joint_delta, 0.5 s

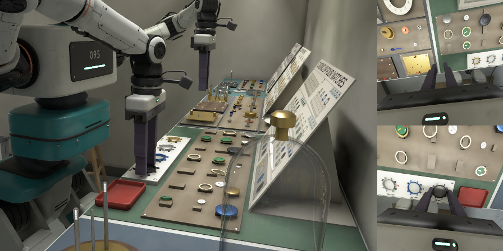R joints 128 34 -123 122 -66 68 -111, 360 -138 24, -1 0 -100, 8 -100 0, 48. L joints 127 63 -101 114 114 -103 57, 370 291 143, 0 0 -100, 8 -100 0, 23. Torso joints 268. Base. Camera 675 -837 332, -29 92 -27, 95 31 4

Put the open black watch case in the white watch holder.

R501500499502495499503515 B500500500
